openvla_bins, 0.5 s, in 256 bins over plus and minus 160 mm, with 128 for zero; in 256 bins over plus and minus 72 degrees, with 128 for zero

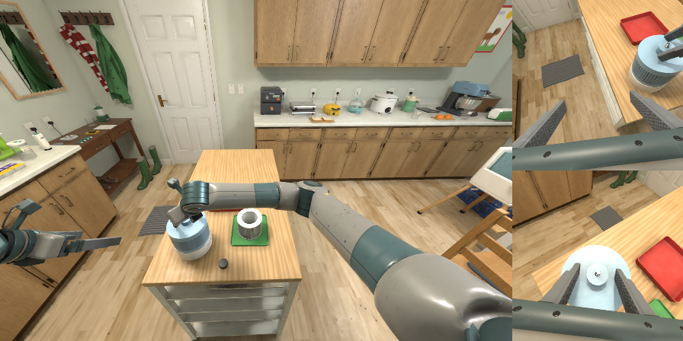R -272 182 656, -44 44 79, 67 -43 61, 70. L -502 213 536, 8 29 95, 99 9 -11, 128. Base. Camera 704, 0 -82 -58

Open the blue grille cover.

127 128 129 128 128 128 59 128 128 128 128 128 128 255 128 128 128
